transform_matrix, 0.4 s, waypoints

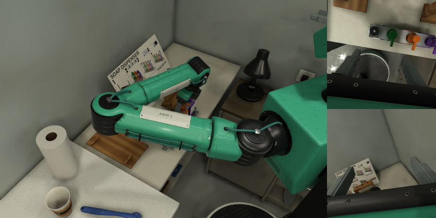R 498 -387 532, 89 46 -7, 43 -87 -22, 110. L 444 261 294, 18 13 -98, 59 -81 0, 80. Base. Camera -261 656 1136, 62 -27 -74, -39 -92 1
right matrix: 0.161 0.434 0.887 0.498 -0.161 -0.875 0.457 -0.387 0.974 -0.217 -0.071 0.532; gripper: 0.110
left matrix: 0.787 0.590 0.178 0.444 0.576 -0.807 0.128 0.261 0.219 0.002 -0.976 0.294; gripper: 0.080
base: 0.000 0.000 0.000

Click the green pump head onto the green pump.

right matrix: 0.160 0.434 0.887 0.499 -0.162 -0.875 0.457 -0.387 0.974 -0.217 -0.070 0.531
left matrix: 0.787 0.592 0.171 0.441 0.578 -0.806 0.129 0.262 0.214 -0.003 -0.977 0.295
